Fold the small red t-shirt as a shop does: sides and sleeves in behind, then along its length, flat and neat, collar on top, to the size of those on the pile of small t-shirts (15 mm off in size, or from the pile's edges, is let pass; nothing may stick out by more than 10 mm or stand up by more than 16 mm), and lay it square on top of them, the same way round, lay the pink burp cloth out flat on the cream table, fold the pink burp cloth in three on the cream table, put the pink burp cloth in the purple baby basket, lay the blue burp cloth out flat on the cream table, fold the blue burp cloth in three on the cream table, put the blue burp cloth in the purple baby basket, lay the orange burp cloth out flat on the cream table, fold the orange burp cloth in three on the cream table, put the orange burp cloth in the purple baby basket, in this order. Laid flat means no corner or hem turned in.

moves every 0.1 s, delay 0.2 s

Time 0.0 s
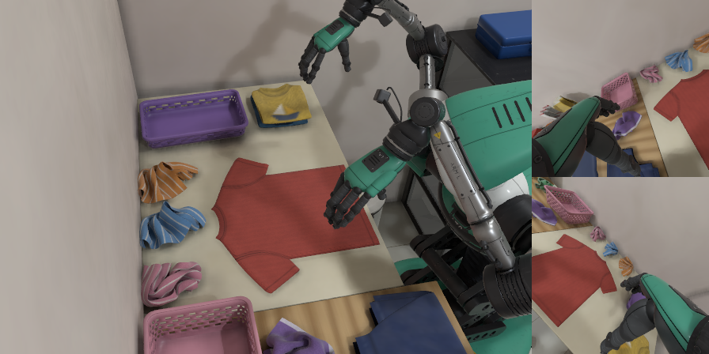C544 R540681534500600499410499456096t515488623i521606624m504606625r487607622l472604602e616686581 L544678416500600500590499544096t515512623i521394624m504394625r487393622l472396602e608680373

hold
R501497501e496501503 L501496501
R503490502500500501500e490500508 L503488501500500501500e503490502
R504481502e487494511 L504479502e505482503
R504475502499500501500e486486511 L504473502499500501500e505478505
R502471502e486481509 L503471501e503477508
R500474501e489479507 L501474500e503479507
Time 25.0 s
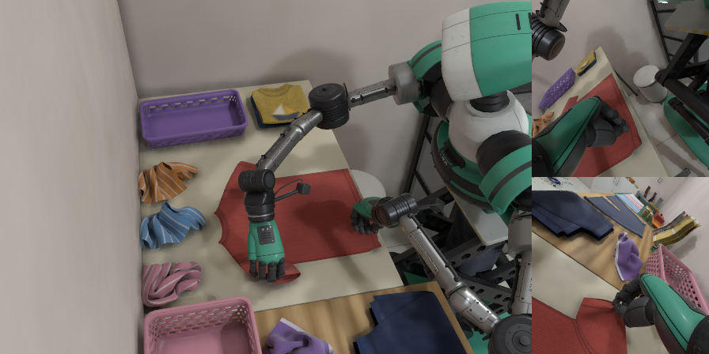C544 R507741421500600500520500402000t516549621i523556626m504553625r488549622l472552609e541694517 L568743454500600500520500402000t515445620i523451625m504450625r488449622l472447609e610703357

Lt503490494i498511495m501506497
Lt504486492i497513494m501507496
Lt504484491i497514493m501508496
Lt504483490i498515493
Li499515493
hold
Lt505484491
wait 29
L501500497501500500500t504486492i499514494m501508496
L502501495503500500500t503494497i499508496m501505497r500499500l500499500
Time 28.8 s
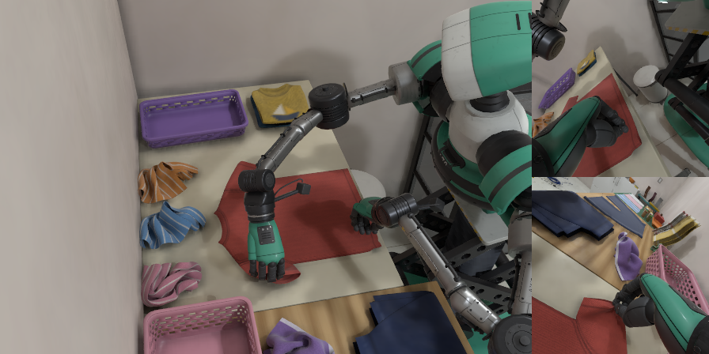C544 R507741421500600500520500402000t516549621i523556626m504553625r488549622l472552609e541694517 L568743454500600500520500402000t514444619i521451625m504449625r488449622l472447609e610703357

L502503494504500501500t502512503i501496500m500495500r500493500l499494500
L502505494504500501500t502515505i501496500m500497500r500497500l500497500
L501506495503500501500t502521505i500489501m500492500r500493500l500493500
L501508497502500500500t502525505i500488501m500492500r500492500l500492500
L500508499t502525506m500491500r500492500
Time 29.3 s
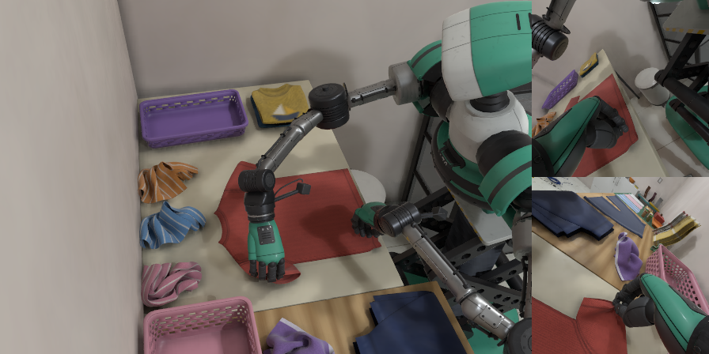C544 R507741421500600500520500402000t516549621i523556626m504553625r488549622l472552609e541694517 L568745452499600506520506402000t513445619i521450624m503448624r488445622l472443609e616702355

L500508500t502526507i501485503m500488502r500493500l501493500
L500507500m500489503l501496500
L501506500m500489503
Li499494501m501497501
Lt500506501
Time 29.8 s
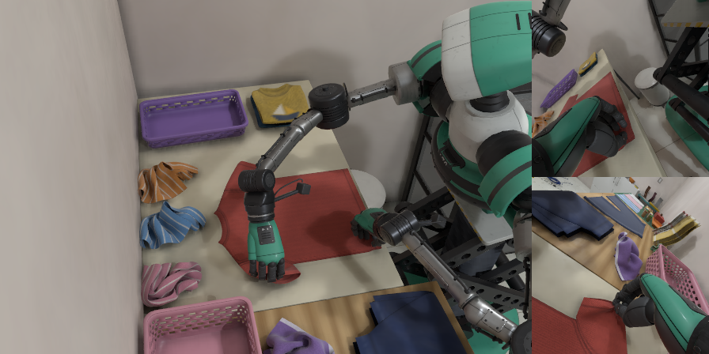C544 R507741421500600500520500402000t516549621i523556626m504553625r488549622l472552609e541694517 L568749451499600507520507402014t515466623i522438625m503437625r488434622l473433609e618702354

Lt500506501i499498500
Lt500507501
Lt501507502
Lt501508502
Lt501503502i500502500m500501500r500502500l500501500
L500502500t501499500r500505500l500505500
Lt501490497i500506498m500503499r500505500
L500503501t502480493i500511497m500506498r500505500l500505500
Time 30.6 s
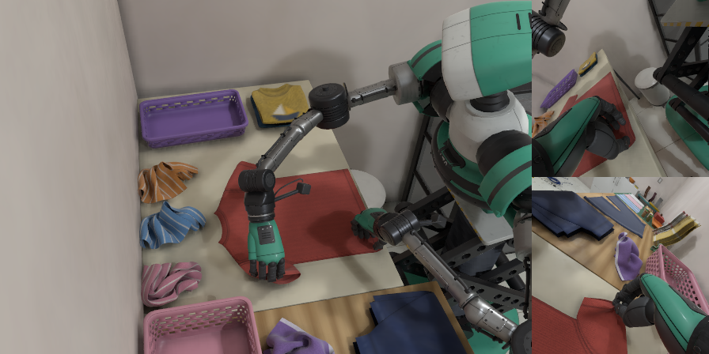C544 R507741421500600500520500402000t516549621i523556626m504553625r488549622l472552609e541694516 L569749451498600507520507402019t515470624i521435625m504436625r488435622l473433609e618702354

L499502502t503475490i499513496m500508497
L499500502t503479491i499511496m500507498
L500500501t503483492i499511496m500505498r500502500l500502500
L500500502t503483492i500512496m500505499r500502500l500502500
Lt503482491i500514495r500503500l500503500
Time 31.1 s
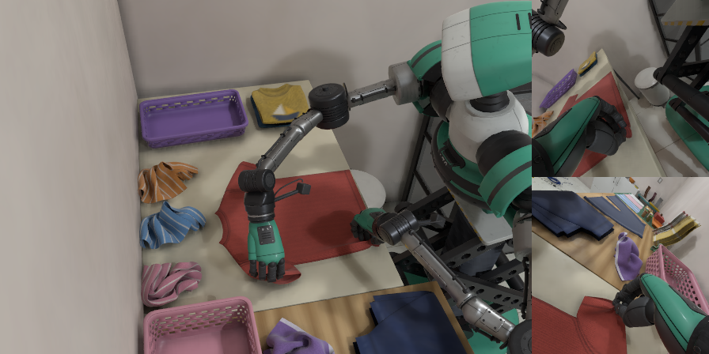C544 R507741421500600500520500402000t516549621i523556626m504553625r488549622l472552609e541694516 L568749452499600507520507402000t516455620i520442623m504443623r488441622l473439609e617703355

L500500502t503482491m501505499
Lt503481490i499515494m501505498r500503500l500503500
L500500502t503480490i499516494
Lm500505498
L500501501m500506498
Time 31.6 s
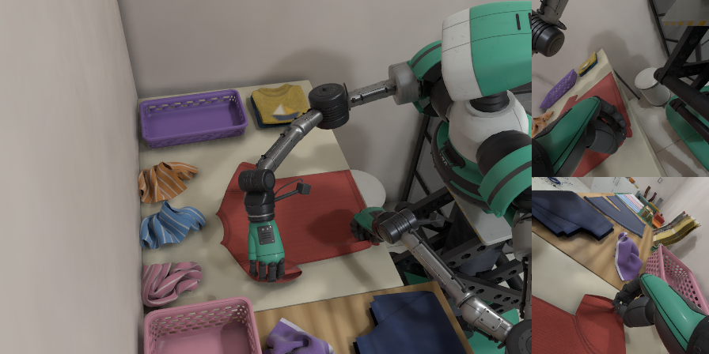C544 R507741421500600500520500402000t516549621i523556626m504553625r488549622l472552609e541694517 L568749453499600507520507402000t516454620i521441624m504445623r488445622l472443609e616703355

Lt502480489i498517494r500501500l500501500
Lt502479489m500506498
Lr500501500l500501500
L500501500t502478489i498517493r500502500l500501500
Li498518493m501506498l500502500
hold
Lt503477488
Lr500501500
Li498519492m500507497
Ll500501500
Lt503476487
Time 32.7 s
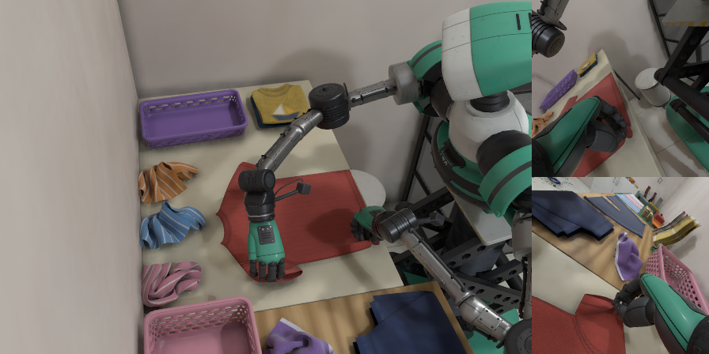C544 R507741421500600500520500402000t516549621i523556626m504553625r488549622l472552609e541694516 L568749453499600507520507402000t517454621i522442625m504447624r488448622l472447609e616704355

hold
R500499500
R500495501499500500500 L500499500
R499489502 L500497500499500500500
R498487504498500499500 L500495500r500501500
R499486504497500499500 L500494500498500500500
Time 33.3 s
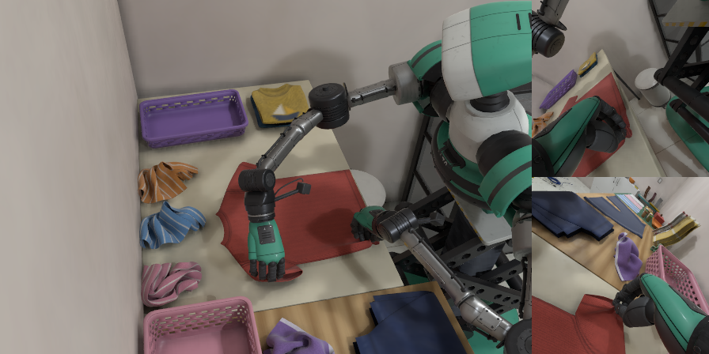C544 R507740421500600500521500402000t516549621i523556626m504553625r488549622l472552609e541693517 L568749453499600507520507402000t515454621i519442625m504447624r488449622l472448609e616704355

R499487506497500499500 L500494500
R498487509497500500500e497495513 L500494501498500500500
R498487512497500500500 L500494501497500499500
R497487515496500499500 L500494502496500499500
R497487516496500499500 L500494504495500499500
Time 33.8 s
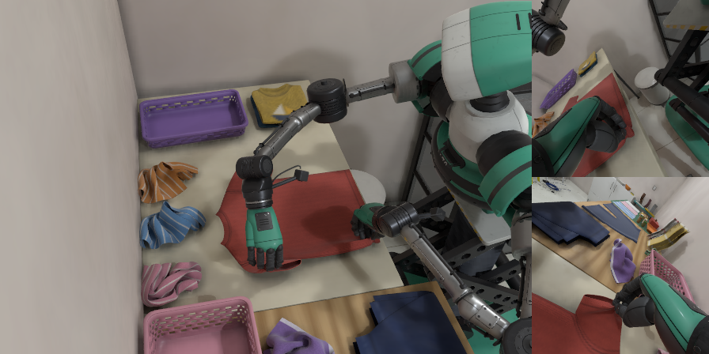C544 R506733424501600495521495402000t516549621i523556626m504553625r488549622l472552609e540692522 L568746453499600504520504402000t515454621i519442625m504447624r488450622l472448609e614703356

R497488517496500499500 L499494506495500499500
R496490518496500499500 L499495506494500499500
R496491519496500499500 L499495506494500499500
R496492520497500499500 L499495507494500499500
R496493520497500499500 L499496507494500499500
